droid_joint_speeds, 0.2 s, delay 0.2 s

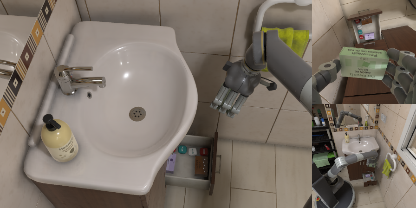R joints 84 30 61 94 -35 74 -164, 544 -304 680, 24 14 -96, -50 86 0, 85, tips 0 -56 176, 30 52 178, 0 52 178, -30 51 178. Torso joints 318. Camera 94 256 1709, 46 -29 -84, -59 -80 -5

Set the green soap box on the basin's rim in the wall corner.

[0.01, 0.02, 0.01, 0.01, -0.01, -0.02, 0.02, 0.54, 0.000, 0.000, 0.000, 0.000, 0.000, 0.000, 0.000, 0.000, 0.000, 0.000, 0.000, 0.000, 0.093]
